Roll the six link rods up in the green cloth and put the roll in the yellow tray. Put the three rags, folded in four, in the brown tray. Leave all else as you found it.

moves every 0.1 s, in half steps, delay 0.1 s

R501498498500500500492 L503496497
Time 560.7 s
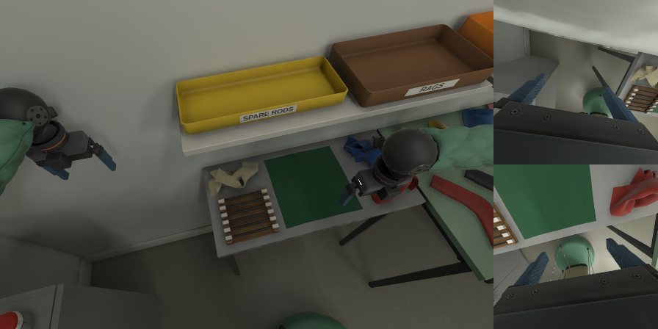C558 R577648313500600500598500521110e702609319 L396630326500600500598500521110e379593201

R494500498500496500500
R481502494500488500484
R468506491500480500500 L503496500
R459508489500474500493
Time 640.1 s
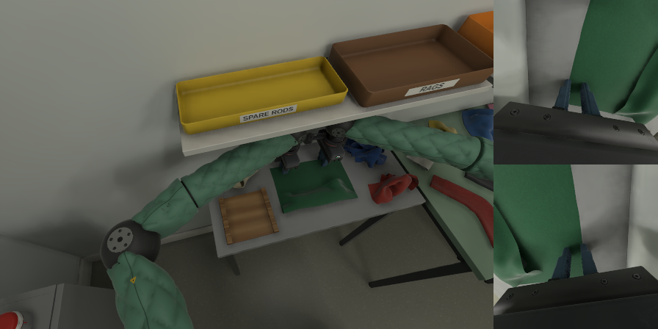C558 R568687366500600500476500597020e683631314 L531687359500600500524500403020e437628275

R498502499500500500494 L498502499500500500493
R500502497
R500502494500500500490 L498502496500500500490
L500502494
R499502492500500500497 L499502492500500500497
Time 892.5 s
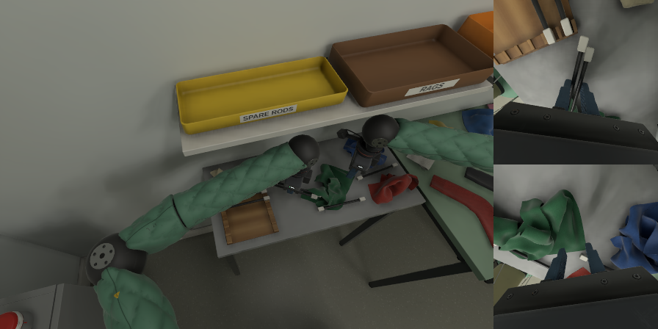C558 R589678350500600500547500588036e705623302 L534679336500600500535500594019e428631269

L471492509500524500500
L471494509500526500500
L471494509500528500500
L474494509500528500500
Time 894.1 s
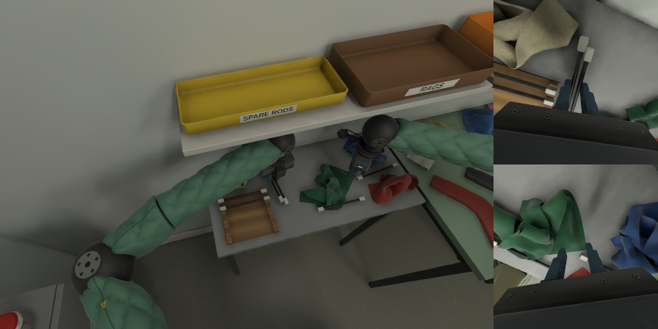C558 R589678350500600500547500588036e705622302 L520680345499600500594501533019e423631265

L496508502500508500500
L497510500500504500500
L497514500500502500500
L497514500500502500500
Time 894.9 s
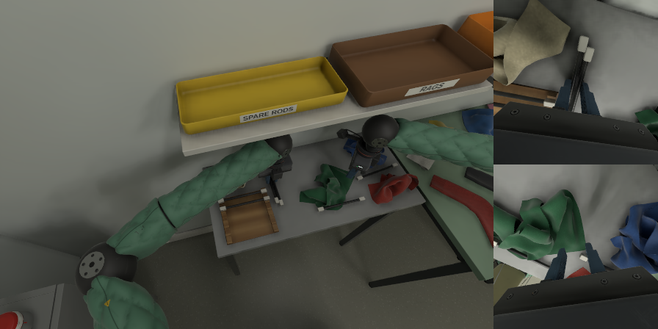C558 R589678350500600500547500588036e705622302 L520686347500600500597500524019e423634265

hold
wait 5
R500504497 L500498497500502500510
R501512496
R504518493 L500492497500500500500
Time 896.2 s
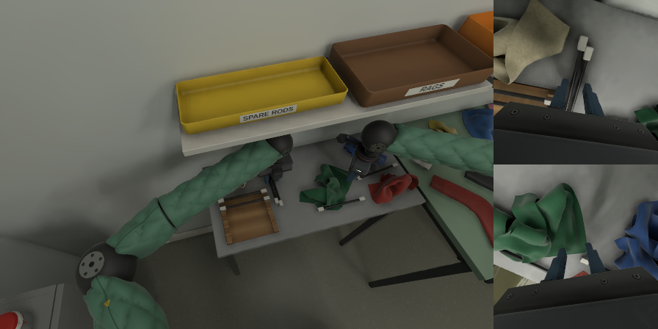C558 R589683349500600500546500589036e707625301 L520684347500600500597500524029e423633265

R501516496 L504470495e508486509
R500510497e489512506 L505476497
R498508496500500500495 L507482495
L510482498500504500500
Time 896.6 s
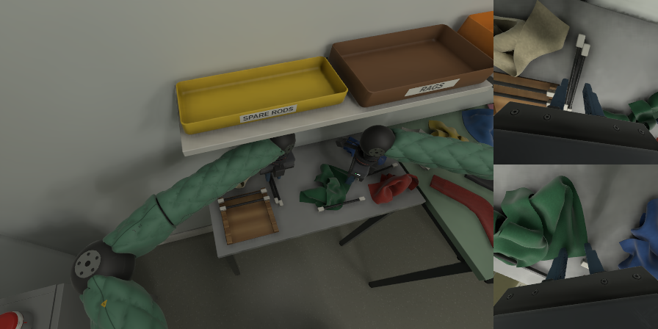C558 R590686349500600500546500589028e707626301 L521678346499600500597501524029e424629266

R500502497500500500491 L511494496500510500504
L515494497500520500500
R498502499500500500495 L520494499500526500504
L524494500500534500500
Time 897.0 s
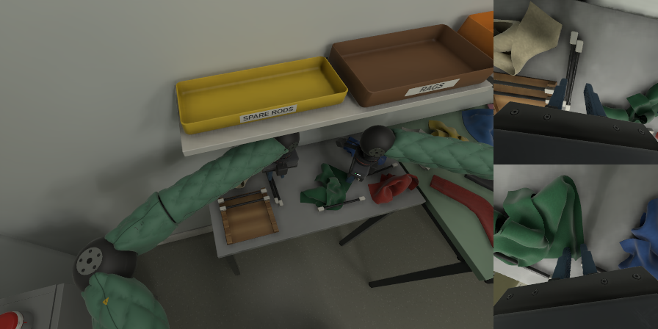C558 R590687349500600500546500589015e707626301 L524677346499600500599501514035e426628267

R498502499500500500495 L526494501500538500500
L527494499500540500500
R498502499500500500497 L527496499500540500503
L527496499500538500500
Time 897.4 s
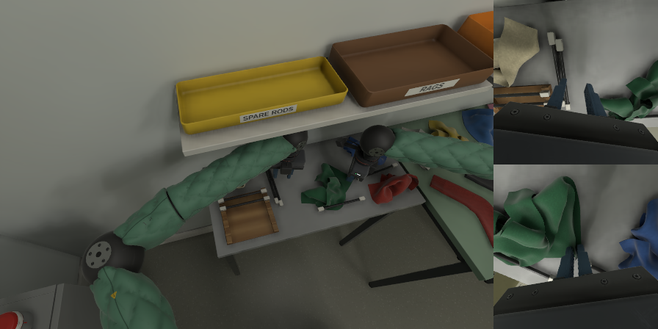C558 R590687349500600500546500589003e707626301 L530676346499600500599501487038e430629271

R500502497500500500495 L524496500501534498500
L520496499501528498500
L513496498500522500500
L507496498500512500500
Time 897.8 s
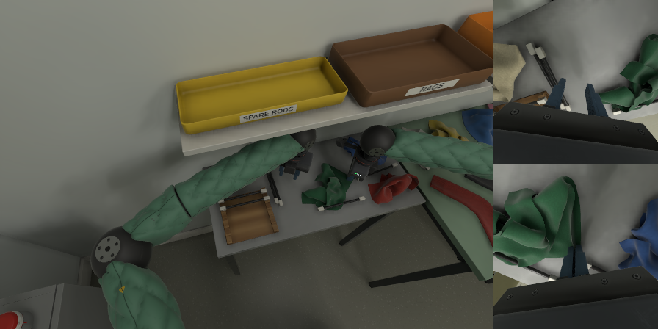C558 R590687349499600500546500589002e707626301 L534676347500600500594500465038e433629273

L501496498500504500503
hold
hold
hold
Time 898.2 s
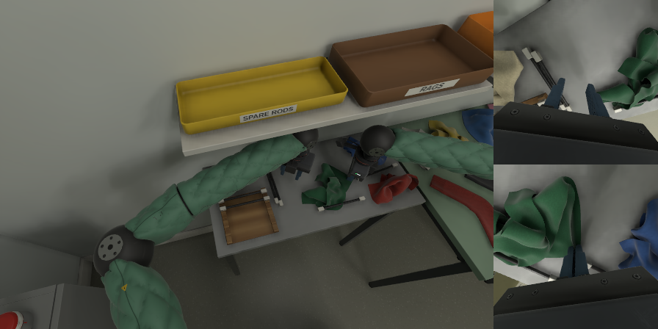C558 R590687349499600500546500589002e707626301 L535676347500600500592500461041e433629273

hold
R498496499 L507498498501504498500
R499488502 L514498499501510498500
R499478504 L521498500501516496500e516504512
R499472504 L526496501502518494500
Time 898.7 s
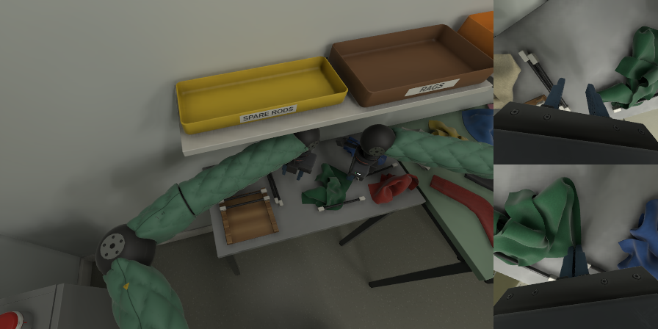C558 R590685350500600500546500589002e707626301 L538676347501600501590499456041e434629274

R499472504 L528496501502520494500
R500478506 L530498499504520495500
R499482510500496503500 L531498501504522495500
R501486514500490506500 L534498500502522494500
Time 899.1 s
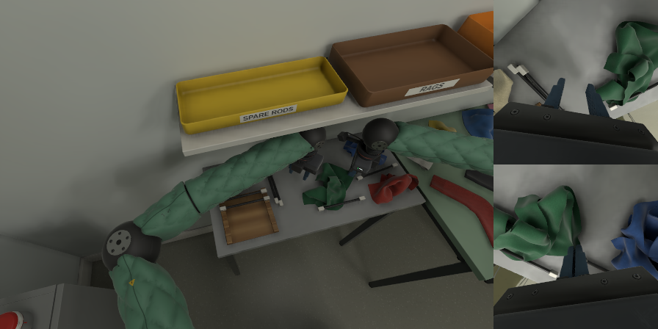C558 R590681351499600500546501589002e707625301 L543676347504600502583498445041e436629275

R501488520501482511500 L534498500502524494500
R503488524501476517500 L534498500502524494500
R503490527502472523500 L531498501502522494500
R505490525500470524500 L528498501502520494500
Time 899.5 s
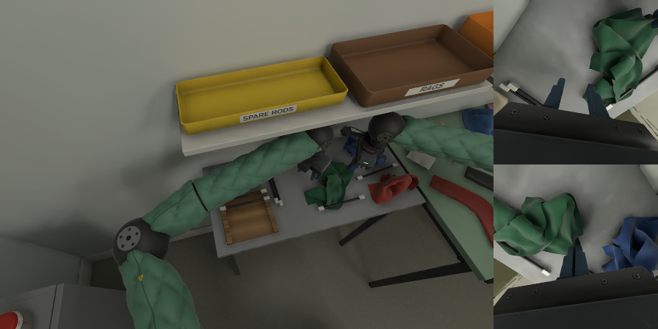C558 R591679356488599499530505595002e710627299 L551676348509600502571495430041e441632278

R505490525500468524500 L527498499504518495500
R503490524502470523500e508516494 L524498500504516495500
R501494520500476518500 L518498500501512496500e518508510
R501492514500482516500 L513498498501510496500e510502506
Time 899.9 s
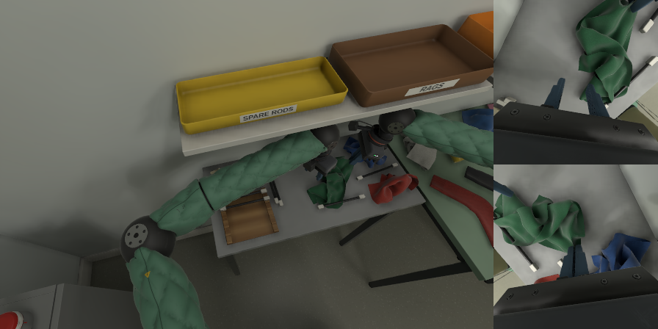C558 R592678362473596495509508599002e713629297 L556677349512599503562494422041e443633279

R500494506501490508500 L507496498501506498500e509504505
hold
hold
hold
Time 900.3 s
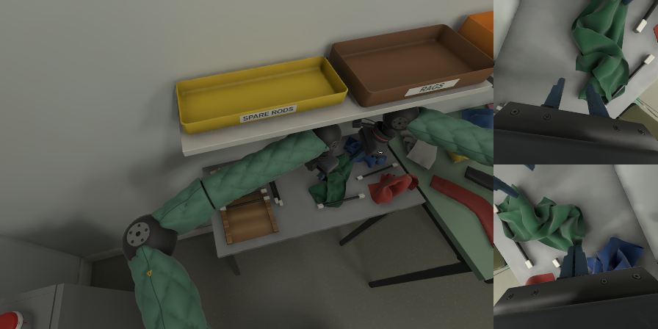C558 R592678363469595494504508600002e714630296 L557676349513599503560494420041e444632280

hold
hold
hold
hold
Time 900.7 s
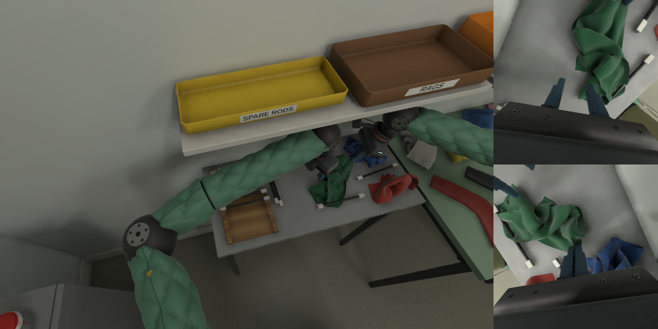C558 R592678363469595494504508600002e714630296 L557677349513599503560494420041e444633280

hold
hold
hold
hold
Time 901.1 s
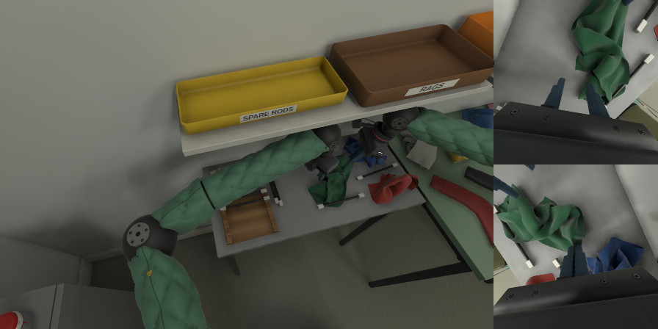C558 R592678363470595494504508600002e714630296 L557677349513599503560494420041e444633280

hold
hold
hold
hold
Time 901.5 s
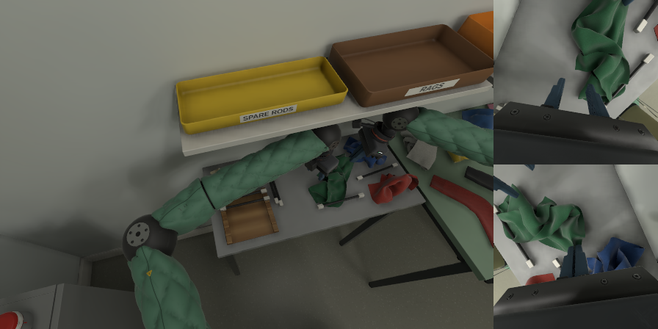C558 R592678363470595494504508600002e714630296 L557677349513599503560494420041e444633280

hold
hold
hold
hold
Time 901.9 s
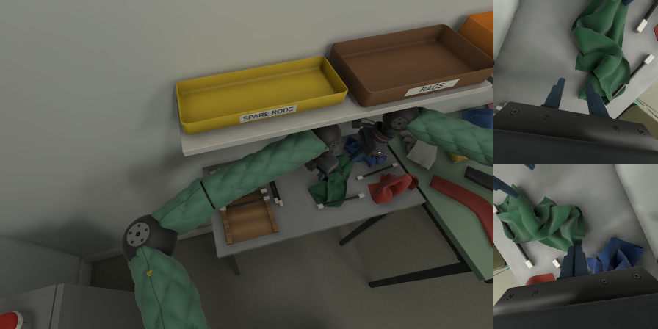C558 R592678363470595494504508600002e714630296 L557677349513599503560494420041e444633280

hold
hold
hold
hold
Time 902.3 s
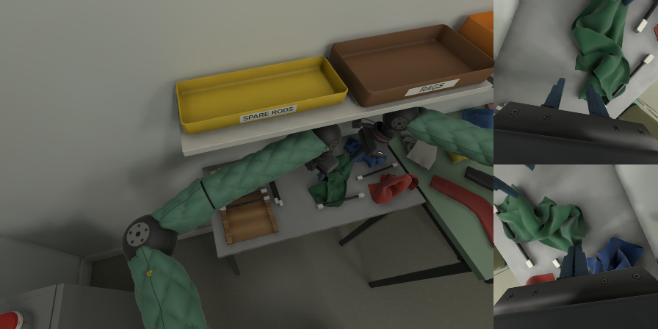C558 R592678363470595494504508600002e714630296 L557677349513599503560494420041e444633280

hold
hold
hold
hold
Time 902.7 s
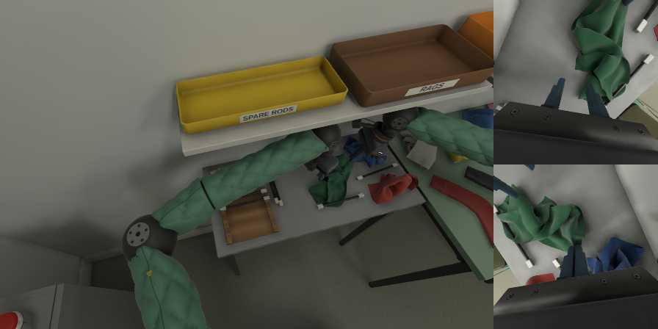C558 R592678363470595494504508600002e714630296 L557677349513599503560494420041e444633280

hold
hold
hold
hold
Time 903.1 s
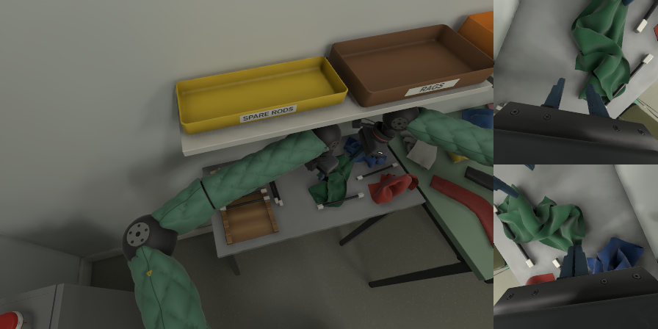C558 R592678363470595494504508600002e714630296 L557677349513599503560494420041e444633280

hold
hold
hold
hold
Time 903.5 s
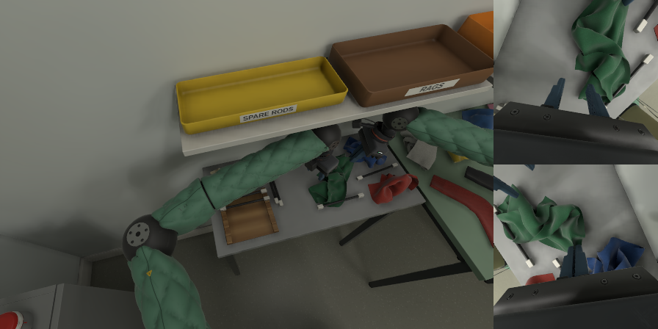C558 R592678363470595494504508600002e714630296 L557677349513599503560494420041e444633280

hold
hold
hold
hold
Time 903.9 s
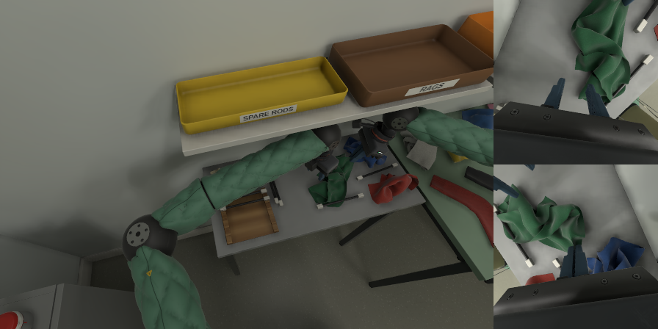C558 R592678363470595494504508600002e714630296 L557677349513599503560494420041e444633280

hold
hold
hold
hold
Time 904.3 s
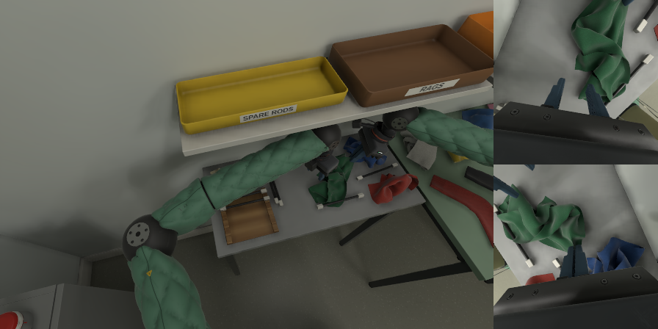C558 R592678363470595494504508600002e714630296 L557677349513599503560494420041e444633280

hold
hold
hold
hold
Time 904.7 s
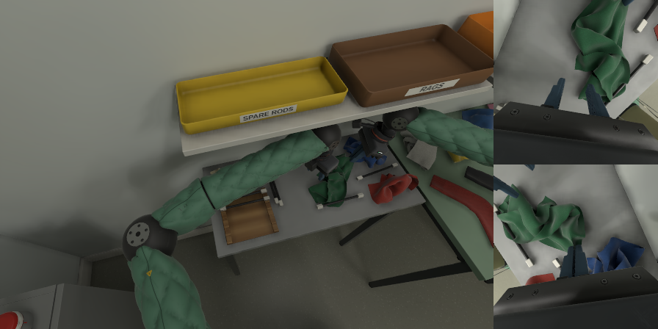C558 R592678363470595494504508600002e714630296 L557677349513599503560494420041e444633280

hold
hold
hold
hold
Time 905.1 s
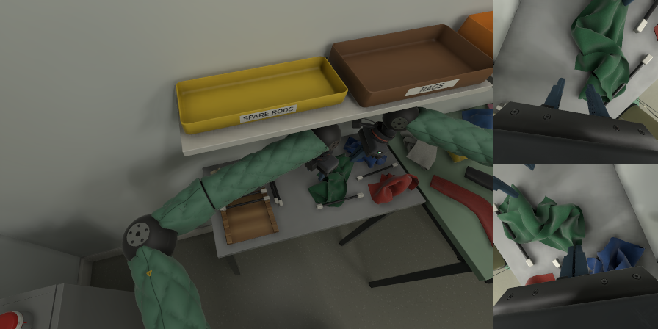C558 R592678363470595494504508600002e714630296 L557677349513599503560494420041e444633280

L501498498502508501497
L504500501502516501500
L509500502502522501500
L510500504503526503500
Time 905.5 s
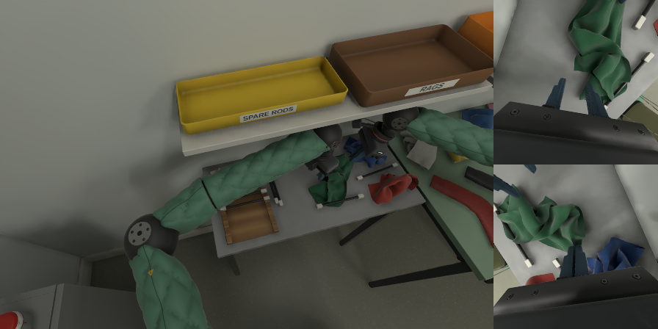C558 R592678363470595494504508600002e714630296 L558677349513599503554495416038e444633280

L510500504503530503500
L510500504503532503497
L512502505503532503500
L512502505505532504500
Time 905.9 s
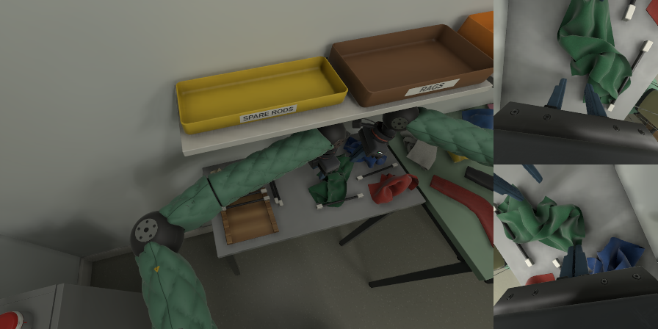C558 R592678363470595494504508600002e714630296 L561678350511599502532498405035e448633282

L513504503505532504500
L513502503503530503500e522500511
L510504504503526503500
L507502504503522503496
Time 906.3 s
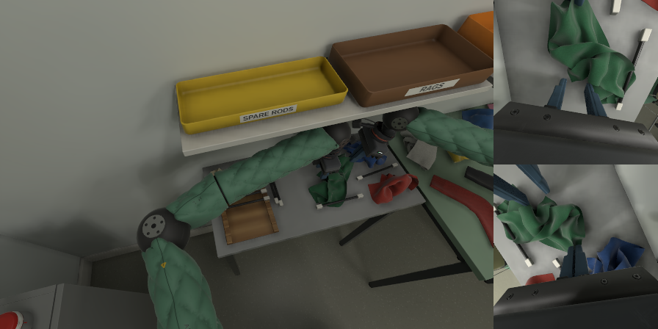C558 R592678363469595494504508600002e714630296 L564679352509600502511501401035e451632284

L507506501502516501500
L506506500500510500500
L504508498
L504512498
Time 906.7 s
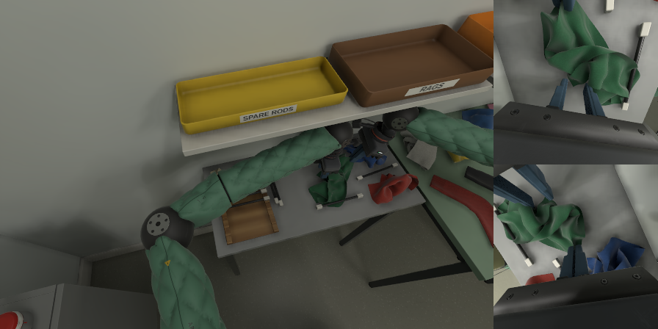C558 R592678363470595494504508600002e714630296 L565681352508600502502501400031e453632285

L503516497
L501518496
L500516497
L500512497
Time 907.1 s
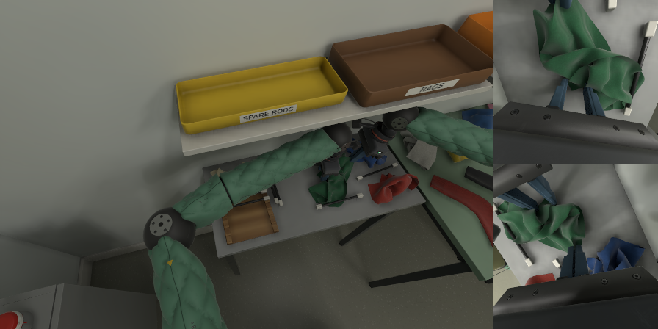C558 R592678363470595494504508600002e714630296 L566685352508600502503501400031e453635285

L500508497
L500506497
hold
L498502499500500500492
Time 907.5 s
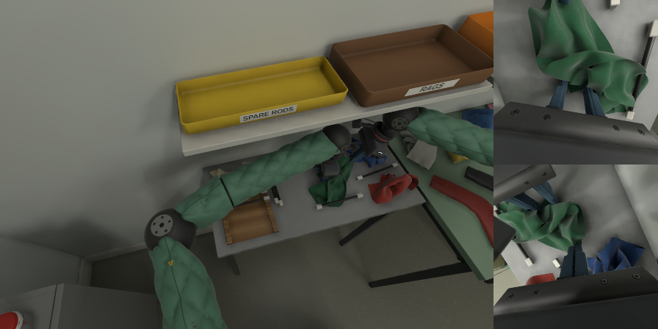C558 R592678363469595494504508600002e714630296 L566687352508600502503501400031e454636285

hold
hold
hold
L500502497502500501494
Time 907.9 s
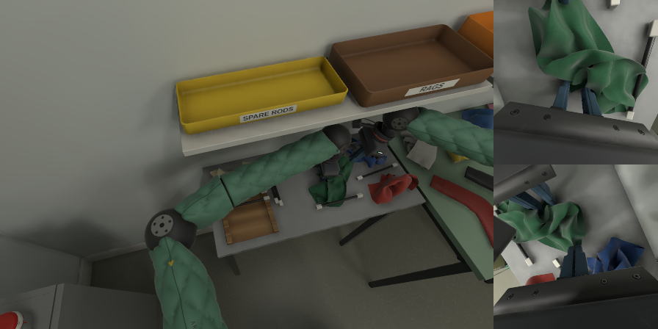C558 R592678363469595494504508600002e714630296 L566687352508600501502501400023e454636285

hold
hold
hold
L498502499501500498494
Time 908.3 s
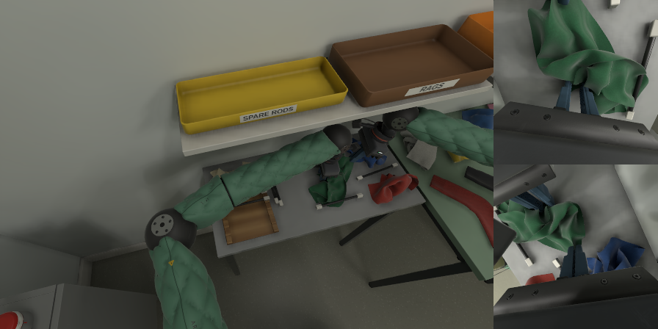C558 R592678363470595494504508600002e714630296 L566687352508600502502502400017e454636285

hold
hold
hold
L498502499500500500497
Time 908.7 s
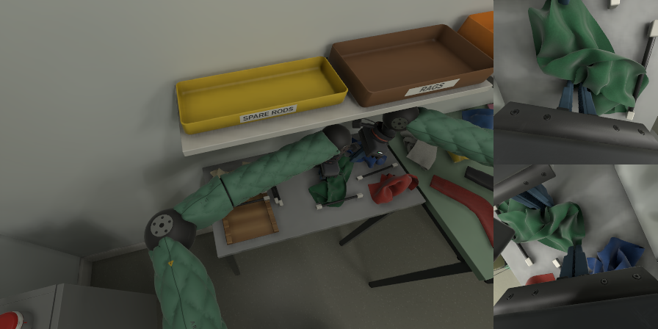C558 R592678363470595494504508600002e714630296 L566687352508600502502502400011e454636285

L498502499500500500504
hold
hold
L500502497500500500490
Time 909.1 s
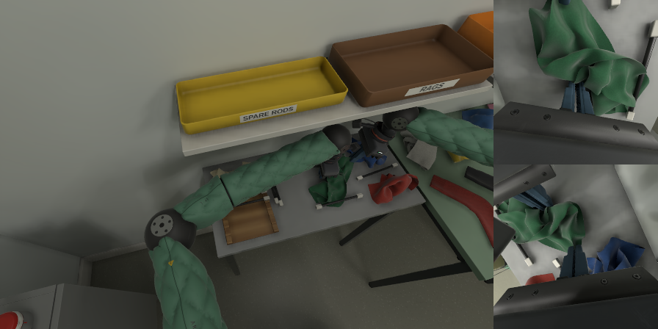C558 R592678363470595494504508600002e714630296 L566687352508600502502502400006e454636285

hold
L500502497
hold
hold
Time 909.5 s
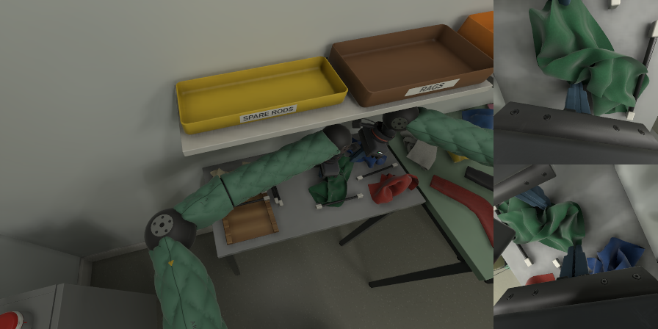C558 R592678363470595494504508600002e714630296 L566686352508600502502502400000e454636285

hold
hold
hold
hold
L495496496
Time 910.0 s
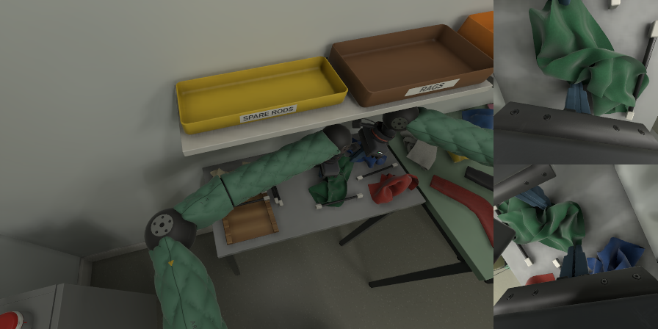C558 R592678363470595494504508600002e714630296 L566686352508600502502502400000e454636285

L491488495
L487480497
L487472497
L487472497
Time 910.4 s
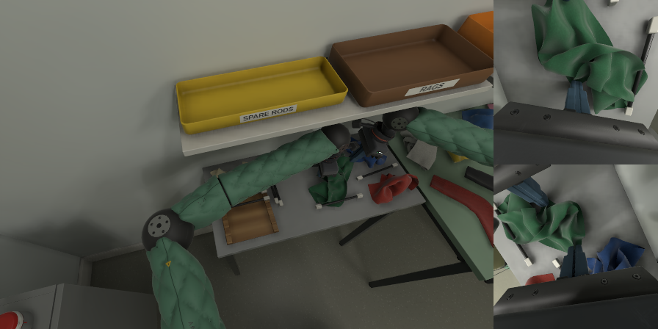C558 R592678363470595494504508600002e714630296 L564684352508600502502502400000e452635284

L487474497e496488499
L487478497
L490482496
L494486498
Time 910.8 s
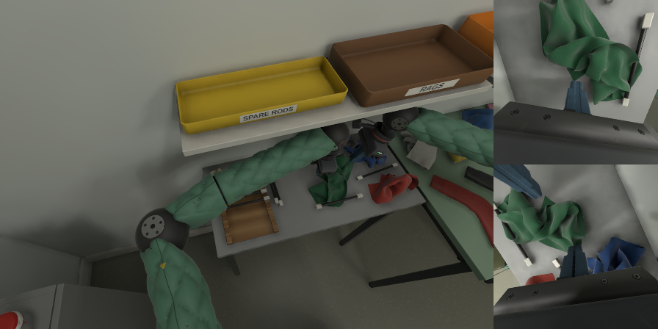C558 R592678363470595494504508600002e714631296 L562679352508600502502502400000e450632283

hold
hold
hold
L503506500
L507514501
